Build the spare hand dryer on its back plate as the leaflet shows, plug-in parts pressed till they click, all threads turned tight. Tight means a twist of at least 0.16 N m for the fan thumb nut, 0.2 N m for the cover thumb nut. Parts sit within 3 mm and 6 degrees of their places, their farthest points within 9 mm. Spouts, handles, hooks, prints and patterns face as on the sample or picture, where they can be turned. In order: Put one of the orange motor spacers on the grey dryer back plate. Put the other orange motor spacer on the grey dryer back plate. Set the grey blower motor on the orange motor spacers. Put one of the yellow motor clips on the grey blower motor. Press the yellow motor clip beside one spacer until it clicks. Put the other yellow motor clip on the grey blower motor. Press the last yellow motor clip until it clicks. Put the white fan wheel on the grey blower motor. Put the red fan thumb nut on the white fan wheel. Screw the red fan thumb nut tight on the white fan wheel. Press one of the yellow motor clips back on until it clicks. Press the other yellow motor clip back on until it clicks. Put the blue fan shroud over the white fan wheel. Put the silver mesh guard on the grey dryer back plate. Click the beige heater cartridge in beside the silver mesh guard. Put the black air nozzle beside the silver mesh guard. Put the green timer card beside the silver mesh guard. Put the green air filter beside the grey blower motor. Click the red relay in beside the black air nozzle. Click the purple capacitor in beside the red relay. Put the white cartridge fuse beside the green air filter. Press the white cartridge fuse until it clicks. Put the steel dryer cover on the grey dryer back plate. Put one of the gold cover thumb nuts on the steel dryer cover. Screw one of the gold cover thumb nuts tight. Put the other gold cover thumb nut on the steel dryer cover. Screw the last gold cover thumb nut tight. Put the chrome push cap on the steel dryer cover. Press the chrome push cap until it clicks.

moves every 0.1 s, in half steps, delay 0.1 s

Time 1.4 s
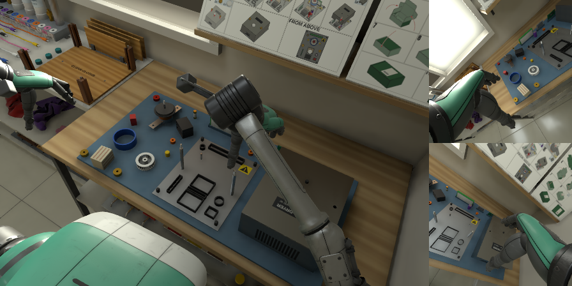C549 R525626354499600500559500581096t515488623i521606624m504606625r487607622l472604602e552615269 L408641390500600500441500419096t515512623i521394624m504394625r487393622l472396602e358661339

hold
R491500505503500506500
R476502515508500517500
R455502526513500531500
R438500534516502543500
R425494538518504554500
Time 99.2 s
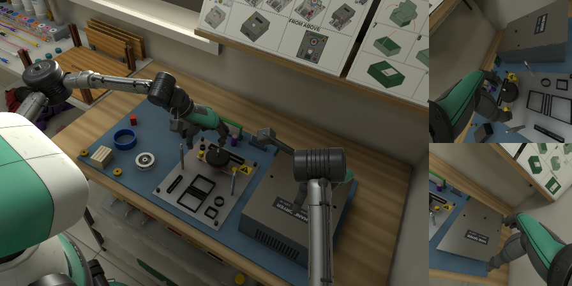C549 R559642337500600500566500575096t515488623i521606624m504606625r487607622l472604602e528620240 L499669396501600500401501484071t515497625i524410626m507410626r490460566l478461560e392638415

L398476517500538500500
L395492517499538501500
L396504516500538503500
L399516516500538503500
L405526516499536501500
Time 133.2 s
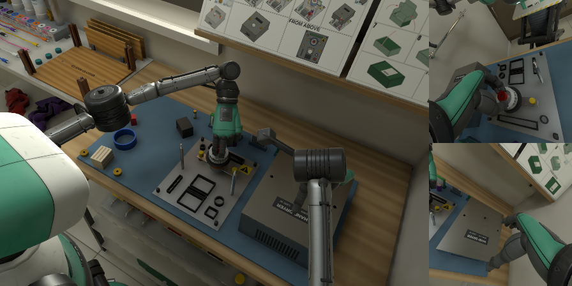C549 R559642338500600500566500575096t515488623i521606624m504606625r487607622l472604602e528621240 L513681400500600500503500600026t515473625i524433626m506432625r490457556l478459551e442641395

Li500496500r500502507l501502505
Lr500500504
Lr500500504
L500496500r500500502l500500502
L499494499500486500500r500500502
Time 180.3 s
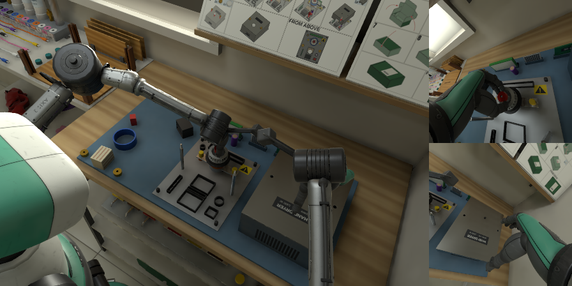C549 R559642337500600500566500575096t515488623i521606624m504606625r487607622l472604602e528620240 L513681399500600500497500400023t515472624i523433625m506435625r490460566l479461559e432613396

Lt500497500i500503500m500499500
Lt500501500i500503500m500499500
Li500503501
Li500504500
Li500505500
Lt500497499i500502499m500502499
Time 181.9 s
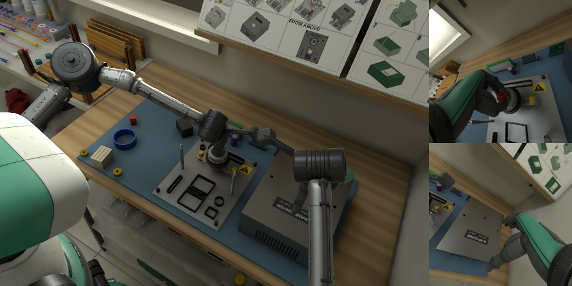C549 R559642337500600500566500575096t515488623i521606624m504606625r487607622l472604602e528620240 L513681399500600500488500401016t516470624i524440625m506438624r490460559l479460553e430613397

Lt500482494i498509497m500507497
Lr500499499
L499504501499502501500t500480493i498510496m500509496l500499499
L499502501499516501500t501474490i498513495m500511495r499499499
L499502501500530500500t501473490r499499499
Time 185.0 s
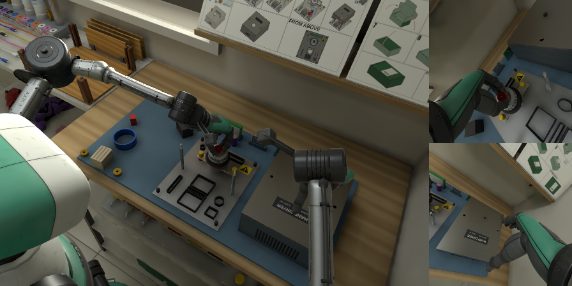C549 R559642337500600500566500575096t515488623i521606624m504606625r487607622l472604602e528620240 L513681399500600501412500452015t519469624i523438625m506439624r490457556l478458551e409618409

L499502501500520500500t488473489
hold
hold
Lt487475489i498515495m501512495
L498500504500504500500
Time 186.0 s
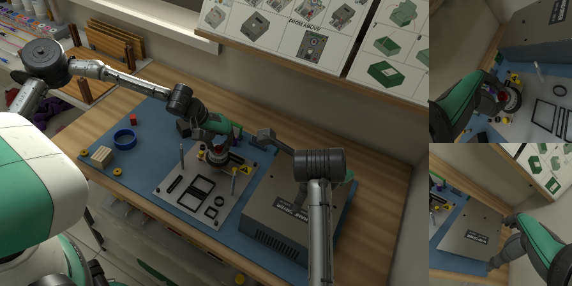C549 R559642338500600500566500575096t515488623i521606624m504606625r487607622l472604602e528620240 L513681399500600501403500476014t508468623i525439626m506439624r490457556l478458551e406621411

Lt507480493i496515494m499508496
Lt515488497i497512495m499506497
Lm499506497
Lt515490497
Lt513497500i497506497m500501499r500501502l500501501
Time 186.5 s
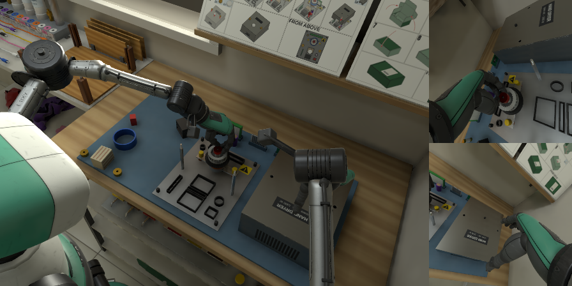C549 R559642338500600500566500575096t515488623i521606624m504606625r487607622l472604602e528620240 L513681400500600501402500482000t502454618i525441625m506444622r490457556l478458551e406622411

Lt510511504i498497499m500492501r500501503l501502506
Lt512522506i500490500m500486502r500502508l501502505
Lt509523506i500489501m500486503r500502507l500501504
L499500493t512522505i500490501
Lt509512502r500501503l500500502
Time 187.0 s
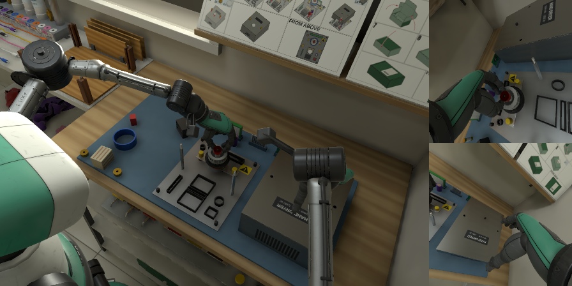C549 R559642338500600500566500575096t515488623i521606624m504606625r487607622l472604602e528620240 L512681400500600501402500482028t512474624i525431625m506431625r490459564l478461556e406622411

Lt503503500i499498500
Lt499497499i500501500
L501496501i500501500l500500502
L500494500500496500500i500501500
L500494500500474500500
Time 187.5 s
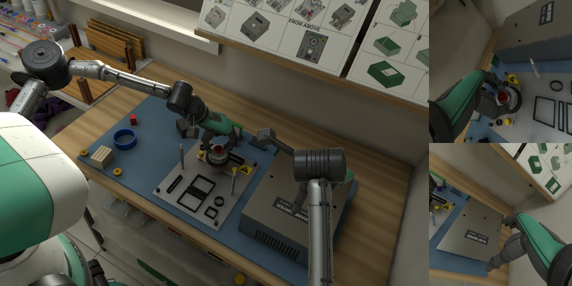C549 R559642338500600500566500575096t515488623i521606624m504606625r487607622l472604602e528620240 L513681400500600501402500482034t516478624i524429625m506429625r490460566l478461559e406621411

L499498499500446500500e517470486
L499500499500418500500
L501498499500400500500
L501500499501390501500e579470458
L501500499501390501500
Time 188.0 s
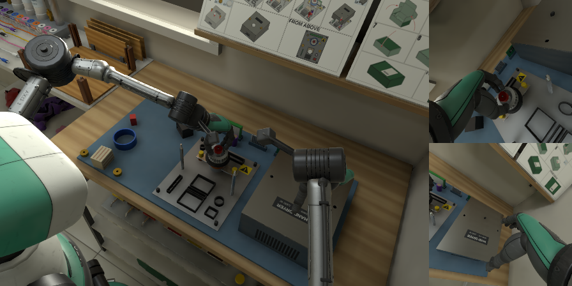C549 R559642337500600500566500575096t515488623i521606624m504606625r487607622l472604602e528620240 L513681399500600500431500427034t515478624i524429625m506429626r490460566l478461559e417614405

L500498500501406501500
L500498500501428501500e559496463
L499498499501458501500
hold
hold
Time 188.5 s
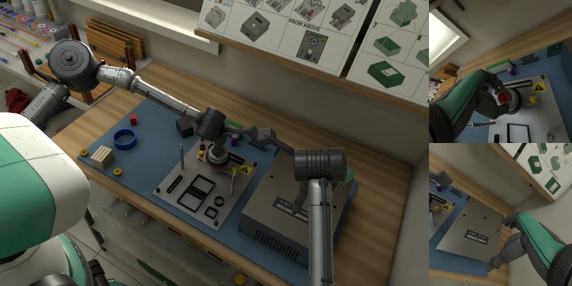C549 R559642337500600500566500575096t515488623i521606624m504606625r487607622l472604602e528621240 L513680399500600500487500401034t515478624i524429625m506429626r490460566l478461559e430613397

L500502500500500500500
hold
hold
L499498499
hold
hold
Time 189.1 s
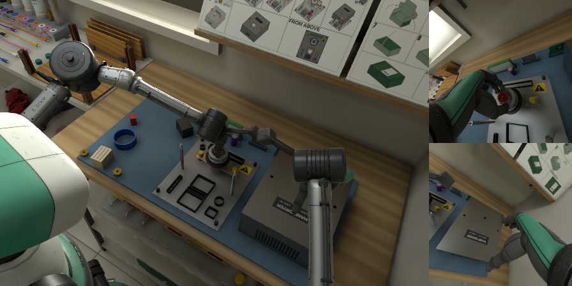C549 R559642337500600500566500575096t515488623i521606624m504606625r487607622l472604602e528621240 L513681399500600500489500401034t515478624i524429625m506429626r490460566l478461559e430613397

hold
L499498499
L497498497t500498500i500502500m500503500
L497498497t500496500i500505500m500505500
Lm500506500
Lt500497500i500505500m500506500
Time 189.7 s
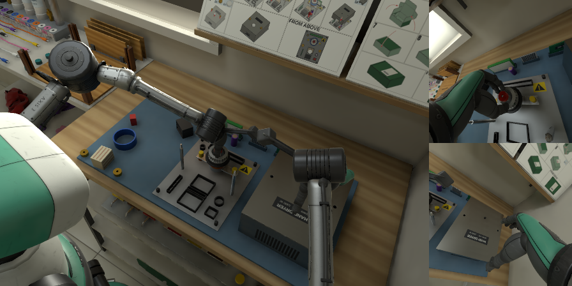C549 R559642337500600500566500575096t515488623i521606624m504606625r487607622l472604602e528621240 L513680399500600500489500401028t515476624i524432625m506432626r490460566l478461559e430613397

Lt499497500i500505500m500506499
Lt499497500i500505500m500506499
Lt500497500i500505500m500501500
Lt500501500i500503500
Lt501490498i499504499m500505498r500500499l501500499
Lt502479494i498509497m500510496r500500497l501500497
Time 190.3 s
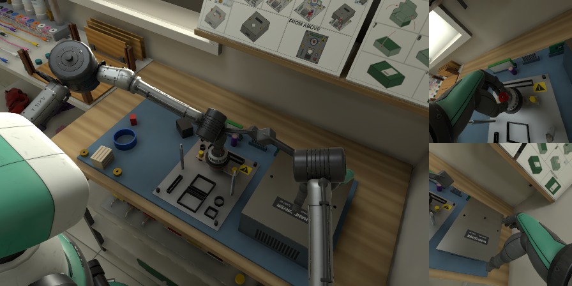C549 R559642338500600500566500575096t515488623i521606624m504606625r487607622l472604602e528621240 L512680399500600500489500401021t515474624i524438626m506437626r490460566l478461559e430613397

Li498509496
Lt502479493i498511496m499511495r500500497
L499498499500502500500r500500497l500500498
L500500500500512500500t502480494l501500498
L500500500500522500500r500500497l501499498
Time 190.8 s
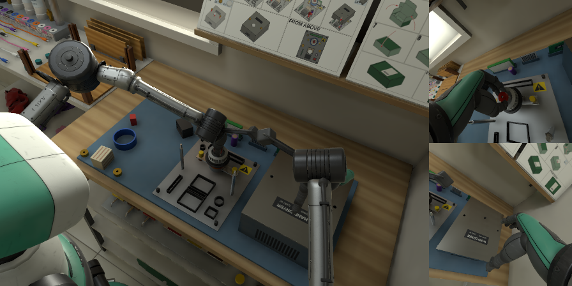C549 R559642337500600500566500575096t515488623i521606624m504606625r487607622l472604602e528621240 L513680399500600501485500401017t515471624i523438625m505439625r490460561l479460555e429613397

L500502500500528500500r500500497l500499498
L499502499500528500500
L499502499500518500500t501478493i499513496r500499498l500500498
Lt500475491i498514495m500511496l500499498
Lt499472489i498516494m500512495r500499498
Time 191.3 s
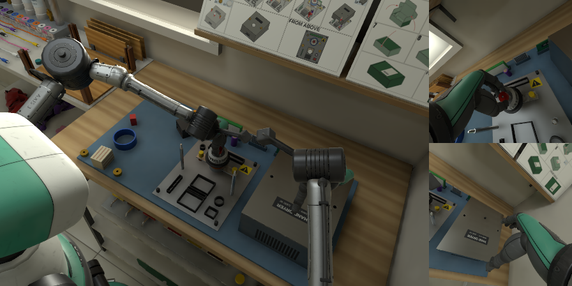C549 R559642337500600500566500575096t515488623i521606624m504606625r487607622l472604602e528621240 L512680399500600501468501405016t517470624i524438625m505441625r491459558l479459552e425613400

Lr499499499
L501502499500502500500r499499499l500499499
L501502499500512500500r499499499
L500502500499522501500e484496507
L500502500497528500500
L501502499499528499500t499473489i497517494r500498500
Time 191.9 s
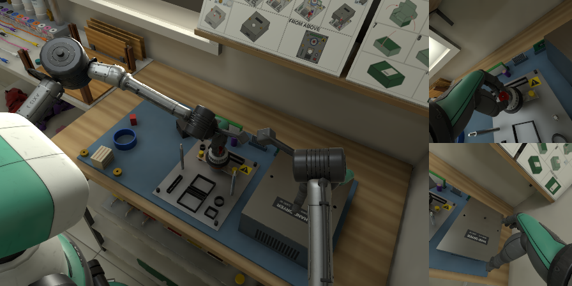C549 R559642338500600500566500575096t515488623i521606624m504606625r487607622l472604602e528621240 L512680399499600501461500408015t517470624i524438625m505441625r490458556l478458551e423613401

L500502497500518500500
L500502497500508500500
Lt496473489i498518493m501510495
hold
L500502497500502500500
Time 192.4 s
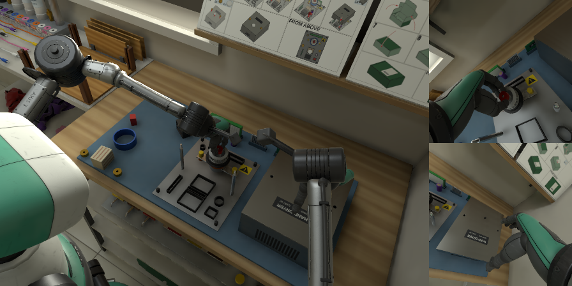C549 R559642338500600500566500575096t515488623i521606624m504606625r487607622l472604602e528621240 L512681399500600501450501414015t518470624i524437626m505442624r490457556l478458551e420613403

L503502497500512500500
L503502497499524501500
L503502497497530500500t495473489m499509496
L503500497499530499500
L503500497500520500500
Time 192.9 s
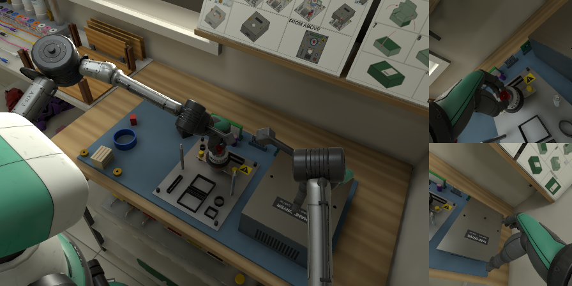C549 R559642338500600500566500575096t515488623i521606624m504606625r487607622l472604602e528621240 L512681400500600500437500422014t519470624i525437626m506443624r490457556l478458551e416614405

hold
L503500497t493474489
hold
L503500497499504499500
L503500497499514499500
L503500497499524499500
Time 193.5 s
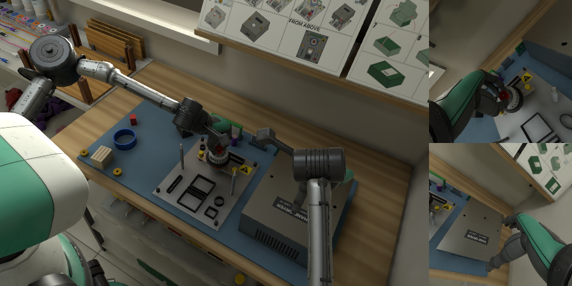C549 R559642338500600500566500575096t515488623i521606624m504606625r487607622l472604602e528621240 L512681399500600501432500427014t519469624i525437626m505443624r490457556l478458551e415615406

L501500499499530499500t491474489i496519493e480502508
L503500497499528499500
L503500497500520500500t493473489i495521493
Lt510475491i496518495m500509496
Li496516495
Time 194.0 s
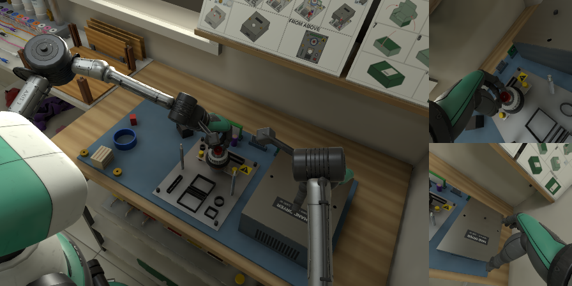C549 R559642338500600500566500575096t515488623i521606624m504606625r487607622l472604602e528620240 L513681400500600501419501442000t503458619i524441625m505448622r490457556l478458551e411616407

Lm500510496
Li497513495
Lt510494499i499507497m499505497r500501501l500501501
Lt509510504i500495500m499493500r500501504l501502505
Lt508521505i501487500m500485501r500502505
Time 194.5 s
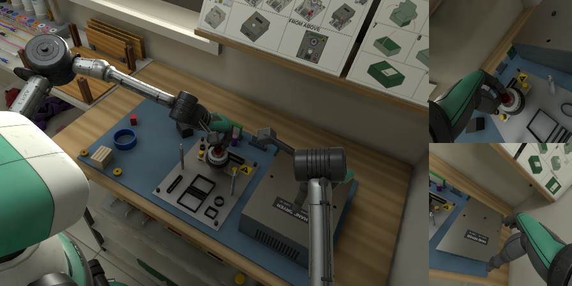C549 R559642338500600500566500575096t515488623i521606624m504606625r487607622l472604602e528620240 L513681400500600501418501442000t506454619i524442625m506443624r490458558l478459552e411616407

Lt508525505i500486500m500486501r500502508l500501504
Lt510528505i500489500m500490501
Lt509521503i500491501l500500502
Lt509522503i500498500r500500502
Lt509522503i500501500
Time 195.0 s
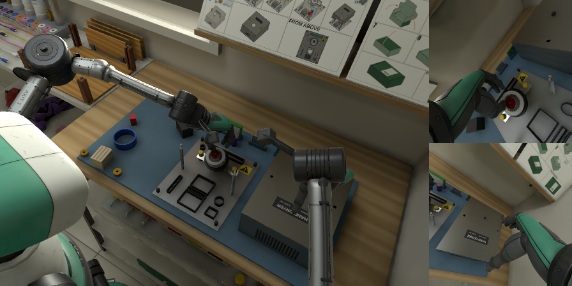C549 R559642338500600500566500575096t515488623i521606624m504606625r487607622l472604602e528620240 L513680401500600501418501442027t513470622i524428625m506429625r490460566l478460557e411616407

L495502489t509522502l500500502
L496500487499494501500t509523502
L496500487499474501500t509524502
L496500484500448500500t510525502l501501501
L498500483500422500500e562480466
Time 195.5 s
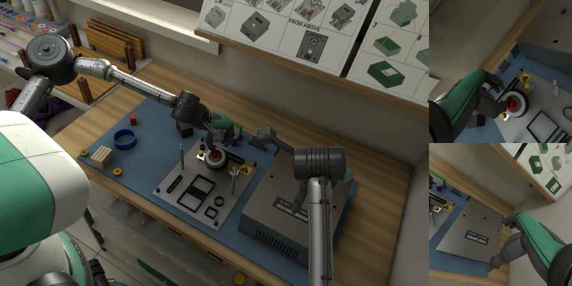C549 R559642338500600499566500575096t515488623i521606624m504606625r487607622l472604602e528620240 L512680401499600501430500429028t512472623i524429625m506429625r490460566l478460559e414615406

L499502482500406500500t512525502e578482457
L502502479500410500500t515525502e578488454
L508502476501428499500t518525502e563498462
L509502475501458499500t521526502
Lt522525501
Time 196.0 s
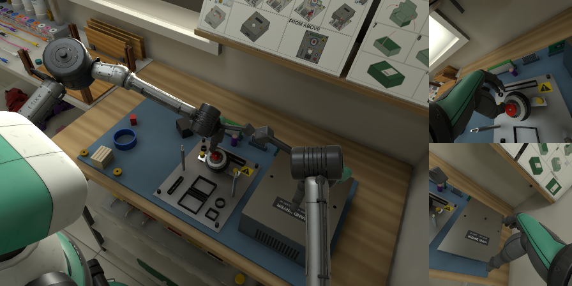C549 R558642338500600500566500575096t515488623i521606624m504606625r487607622l472604602e528621240 L511680401500600500485500401029t508473623i524429625m506429625r490460566l479461560e427612399

Lt523526501
Lt522525500
Lt522524500
hold
Lt522524499
Lt523524499
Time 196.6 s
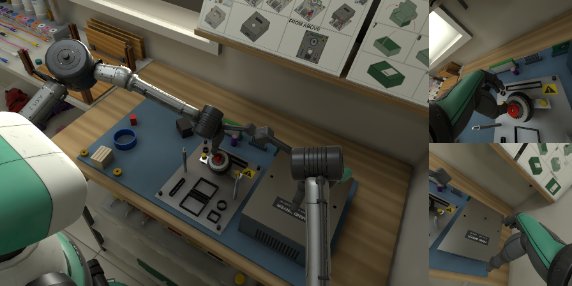C549 R558642338500600500566500575096t515488623i521606624m504606625r487607622l472604602e528621240 L511680401499600501488501401032t514477624i524429625m506429625r490460566l479461560e428612398

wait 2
L519504474t522523500
L522506465t512513501i500502500m500502500
L522506465t505503501i500504500m500505500
Lt505501501
Lt506503502i500504500m500505500
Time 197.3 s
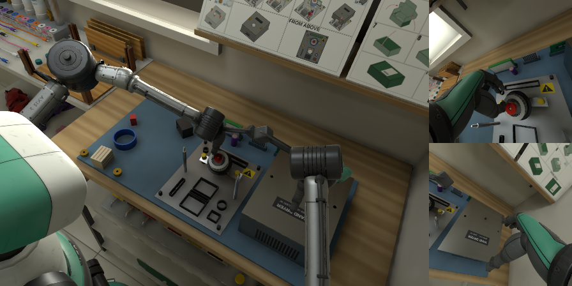C549 R558642338500600500566500575096t515488623i521606624m504606625r487607622l472604602e528621240 L512680398500600500487500401020t508468621i524432625m506432625r490460566l479461560e430613397

Lt509504503i500504500m500505500
Lt510505504i500504500m500505500
Lt511505504i500504500m500505500
Lt510504504i500504500m500505500
Lt510503503i500504500m500505500
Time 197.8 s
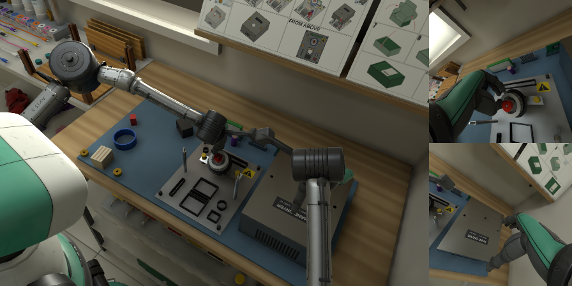C549 R559642338500600500566500575096t515488623i521606624m504606625r487607622l472604602e528621240 L513680397500600501488500401007t505461621i524438625m506439625r490460566l479461560e431613396

Lt510502503i500504500m500505500
Lt510501503i500504500m500505500
L506504494500498500500t510501503i500505500m500505500
Lt510500502i500505500m500500499
Lt510499502i500505500m500500499
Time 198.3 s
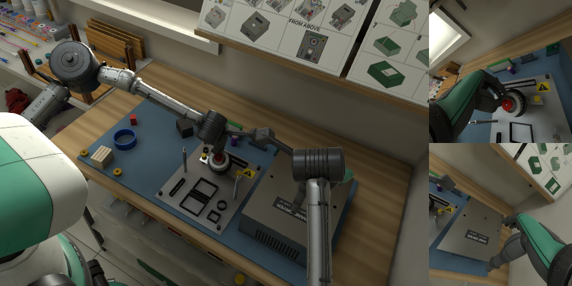C549 R559642338500600500566500575096t515488623i521606624m504606625r487607622l472604602e528621240 L513680397499600501488501401000t505458622i524444625m506444627r490460566l479461560e431613396

L507504496m500503499
Lt510496500i499504498m500507498r500500499l500500499
Lt510487495i498507496m499512495r500500497l500500497
L506506494499510499500t511478489i497512494m499516491
L504506496500522500500t508480490i497509496m499515492r500500497l501499497
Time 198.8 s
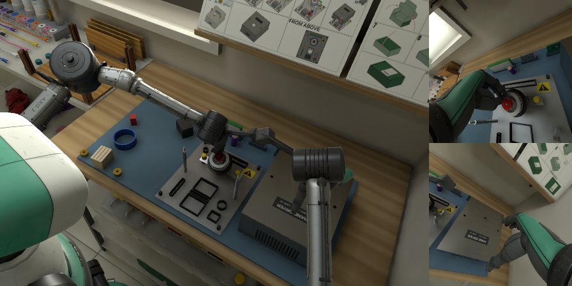C549 R559642338500600500566500575096t515488623i521606624m504606625r487607622l472604602e528621240 L513680397500600501488501401000t510455623i524448624m506444626r490460565l479461559e431613396

L500506494499528501500t504491496i498504498m499511495r500500497l501499497
L499506493499528501500t503501500i499499500m496507497r500500497
L499506493497518500500t502507502i501497501m496504498r500500497l500500498
Lr500500497l500500498
Lt503504501r500499498l500499499
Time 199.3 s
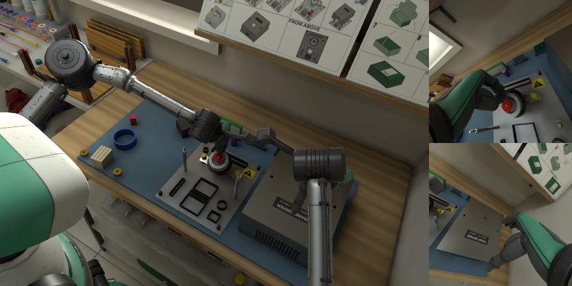C549 R559642337500600500566500575096t515488623i521606624m504606625r487607622l472604602e528621240 L514680397500600500469500405000t513454622i523447624m506444626r490460560l479460554e427613399

Lt503499500i500502500m500505498r500499500
Lt503494498i499504499m500508497l500500501
L499508496t503501500i500499500m500502498r500500502
Lt502514502i501489501m501492499r500500503l501501504
Lt502523502i502483501m501485499r500500504l500500503
Lt502525503i502481501m501485500r500500504l500500503
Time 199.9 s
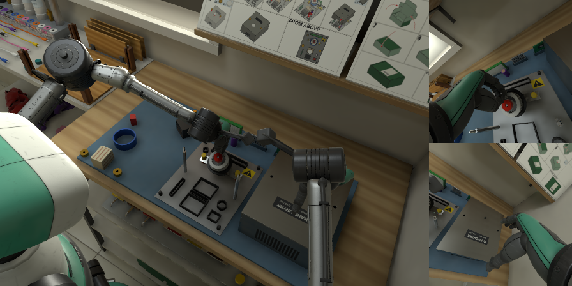C549 R559642337500600500566500575096t515488623i521606624m504606625r487607622l472604602e528621240 L514680397500600500469500405001t514455620i524439625m506438625r490459562l479460556e426613399

Lt501528504i499488500l500500502
Lt501530505i499496500r500500502l500500502
Lt501532505m499499500
Lt501534505r500501501l500501501
Lt501537505
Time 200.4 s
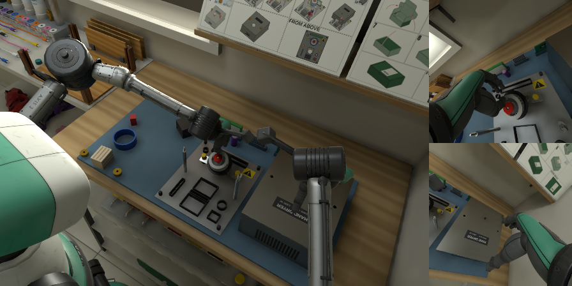C549 R559642338500600500566500575096t515488623i521606624m504606625r487607622l472604602e528621240 L514680398500600500469500405018t515462620i524429625m506429625r490459566l478460559e426613400

Lt501539504
L498504483t502539503
L499504482501500501500t502539502
L499504479501490501500t502540502e517494486
L498504477500480500500t502540501e523496484
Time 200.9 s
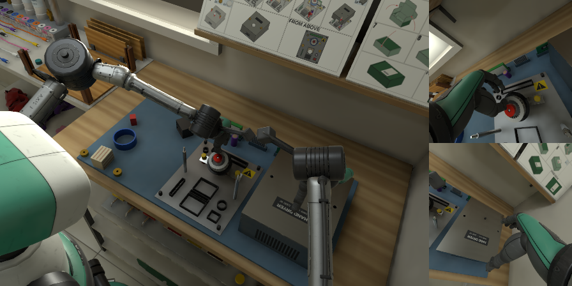C549 R559642338500600499566500575096t515488623i521606624m504606625r487607622l472604602e528621240 L514680400500600501472501404024t515468622i524429625m506429625r490460566l478461559e427613399

L499506476500474500500t502541501e525498482
L499508476499474501500t503541501
L501508475499482501500t504540501
Lt505541500
Lt506539500
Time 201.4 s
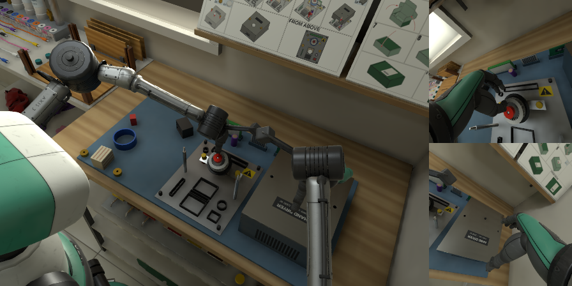C549 R559642338500600499566500575096t515488623i521606624m504606625r487607622l472604602e528621240 L514679400500600500489500401026t513470623i524429625m506429625r490460566l478461559e430612396

Lt507538500
Lt508537500
hold
Lt508536500
Lt508535500
Lt507534500
Lt507533501
Lt506532501
Lt506532501
Lt505532501
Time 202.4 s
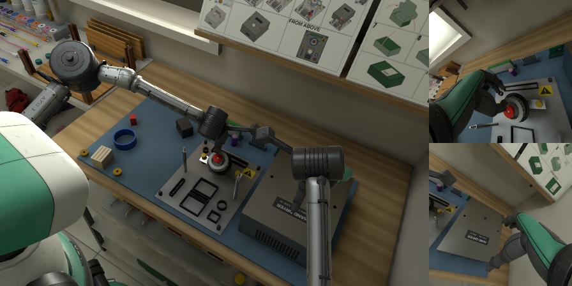C549 R559642338500600500566500575096t515488623i521606624m504606625r487607622l472604602e528621240 L513679399500600500489500401024t514468622i524429625m506429625r490460566l478461559e430612396

L506508475t504531502
L511508471t504530502
L512508469t502518504i500505500m500505500
Lt503514504
Lt502512504
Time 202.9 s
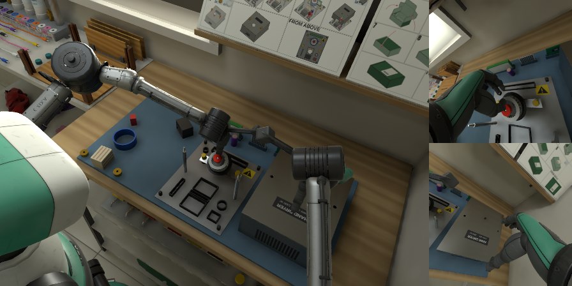C549 R559642338500600500566500575096t515488623i521606624m504606625r487607622l472604602e528621240 L515679397500600500489500401015t512463620i524432625m506432625r490460566l478461559e432613395

Lt503510504i500505500m500505500
Lt503509505i500505500
Lt503509505m500505500
Lt502508504i499505500m500505500
Lt502507504i500505500m500505500
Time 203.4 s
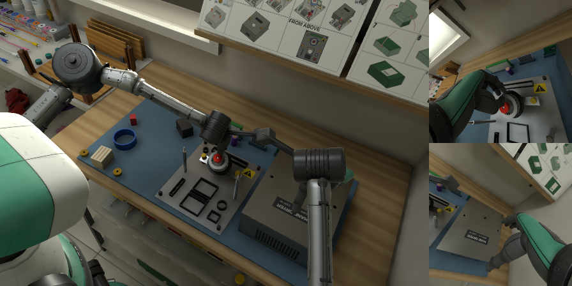C549 R559642337500600500566500575096t515488623i521606624m504606625r487607622l472604602e528621240 L515680396500600500489500401003t514457621i524439625m506439625r490460566l478461559e432613395

Lt501506504i500505500m500505500
Lt501506504i500505500m500505500
Lt501504503i500505500m501500500
L500506494t500502502i500505500m500500499
Lt500501502i500505500
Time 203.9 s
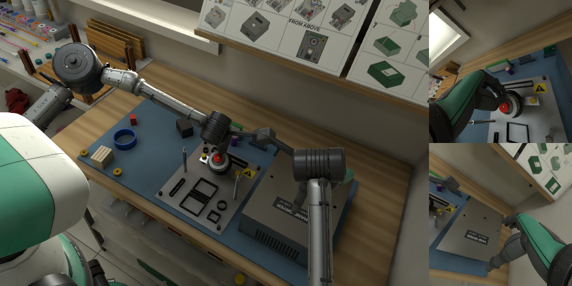C549 R559642338500600500566500575096t515488623i521606624m504606625r487607622l472604602e528621240 L515680396500600500489500401000t515455623i524446626m506440626r490460566l478461559e432613395

Lt500500499i499503498m500506498
Lt501499499m500507498r500499498l500500499
Ll500500498
L499504496500506500500t500502501i499501500m500505499r500500497l501500497
L499504496500516500500r500500497
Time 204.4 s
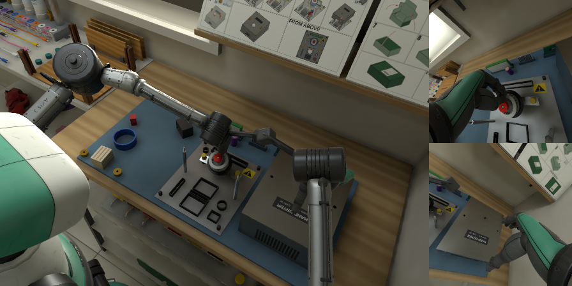C549 R559642338500600500566500575096t515488623i521606624m504606625r487607622l472604602e528621240 L515680396500600501487501401000t515455623i524446625m507441626r490459564l478461557e432613395

L499506496499524501500l501499498
L499508496499528501500t500499499i499503499m499506498l500499499
L499508496500524500500
L499508496500514500500l500500501
Lm500505498r500500501
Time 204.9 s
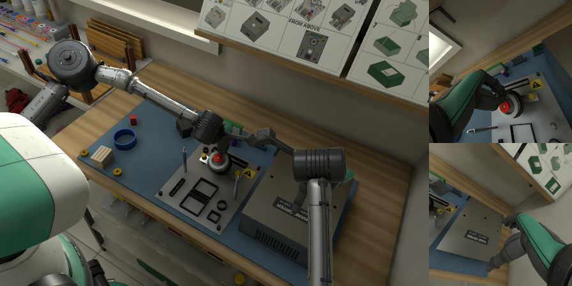C549 R559642338500600500566500575096t515488623i521606624m504606625r487607622l472604602e528621240 L515680396500600501469501405000t515455622i523446625m506442626r490459562l479460556e428613398

L497506494
hold
Lt500501500i500501499m500503498
Lt500508501i500495500m500497499r500500501l500500501
Lt500518502i501487500m500490500r500500502l500500502
Lt500522502i501484500m500488500l500501503
Lt500526503i500487500m500489500r499500502l500500502
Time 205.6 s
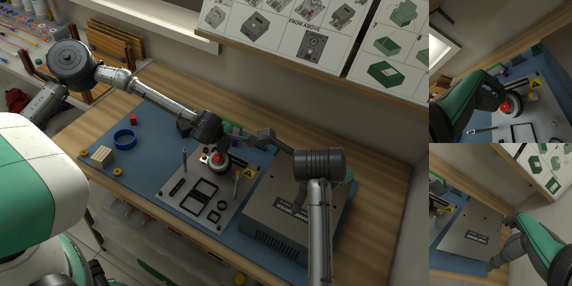C549 R559642338500600500566500575096t515488623i521606624m504606625r487607622l472604602e528621240 L515680396500600501468501405003t515456621i524438625m506437625r491459564l479460558e428613398

Lt499529504i500494500m500495500r500500502l500500501
Lt499531504
Lt499533504r500500501
Lt499536504
Lt499538504
